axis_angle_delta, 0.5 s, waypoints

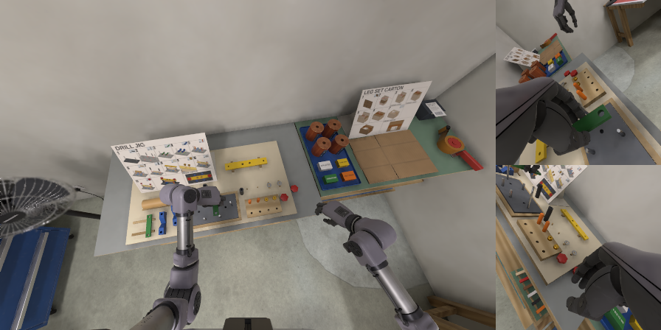R 310 -320 188, 0 0 -100, 82 57 0, 22, tips 15 29 124, 22 66 126, 5 65 125, -11 40 66, -27 38 60. L 365 148 172, 0 0 -100, -18 98 0, 19, tips 15 -29 124, 22 -63 125, 5 -64 125, -12 -43 55, -28 -40 51. Base. Head 0 66. Camera 220 0 928, 41 0 -91, 0 -100 0

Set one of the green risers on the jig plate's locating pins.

right position: 0.0 0.0 0.0; gripper: 2.1; thumb: 0.0 0.1 0.0; index: 0.0 0.1 0.0; middle: 0.0 0.0 0.0; ring: 0.0 0.0 0.0; little: 0.0 0.0 -0.1
left position: 0.0 0.3 -6.2; gripper: 0.4; thumb: 0.2 -1.3 -0.3; index: -0.1 0.8 -0.3; middle: 0.0 0.5 -0.2; ring: 0.0 0.0 0.0; little: 0.0 0.0 0.0
base: 0.0 0.0 0.0
